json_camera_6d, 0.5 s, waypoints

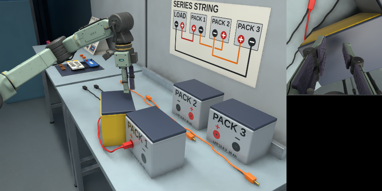R -61 -34 981, 7 92 39, -22 40 -89, 30. Base. Camera 577, 0 -91 -42
{"arm": {"position": [-0.061, -0.034, 0.981], "rotation": [0.973, 0.025, -0.230, -0.220, 0.399, -0.890], "gripper": 0.030}, "base": [0.000, 0.000, 0.000]}

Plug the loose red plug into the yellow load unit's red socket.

{"arm": {"position": [0.025, -0.013, 1.053], "rotation": [0.833, 0.156, -0.531, -0.550, 0.348, -0.760], "gripper": 0.030}, "base": [0.000, 0.000, 0.000]}
